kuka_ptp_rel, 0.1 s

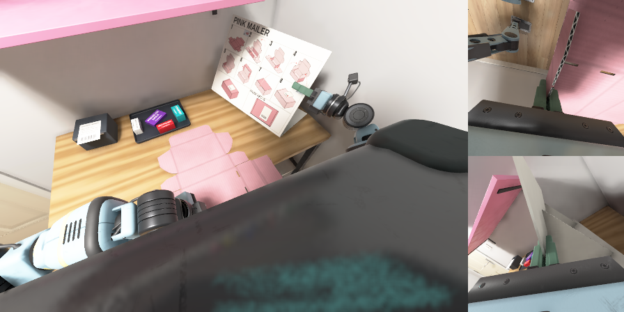R joints 14 35 21 111 89 -33 164, 530 -416 1012, 94 35 -1, 30 -81 -50, 3. L joints 71 29 -87 128 50 -78 9, 285 9 828, 2 -34 -94, 100 6 0, 3. Torso joints 455. Base. Camera 149 -27 1356, 50 -21 -84, -38 -92 0

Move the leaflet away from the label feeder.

R: PTP_REL {A1 -0.40, A2 -0.87, A3 0.00, A4 -0.02, A5 -4.26, A6 2.41, A7 3.11}
R: GRIP(0.0)
L: PTP_REL {A1 0.02, A2 0.02, A3 0.01, A4 0.05, A5 0.00, A6 -0.02, A7 0.02}
L: GRIP(3.3)
